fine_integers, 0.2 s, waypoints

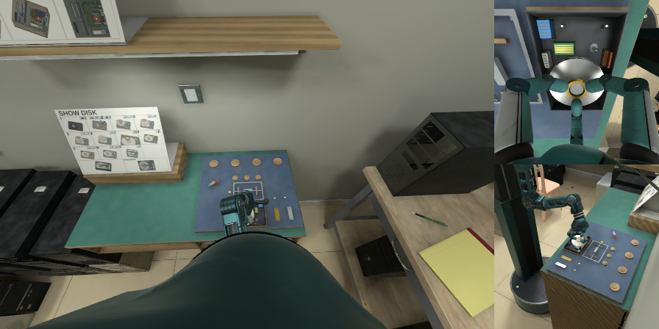R 386 60 901, 0 0 -100, -94 35 0, 30, tips 0 -23 136, 20 12 136, -20 12 136. Base. Head 7 54. Camera 102 9 1673, 58 7 -81, 12 -99 0
38569,6011,90139,17929,-25781,-36,3002,0,-2314,13615,2038,1176,13589,-2014,1163,13592,0,0,0,1218,9430

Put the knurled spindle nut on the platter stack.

38570,6012,90042,17942,-25782,-33,2995,0,-2415,13617,2037,1226,13587,-2016,1214,13592,-5,-1,-5,1216,9430
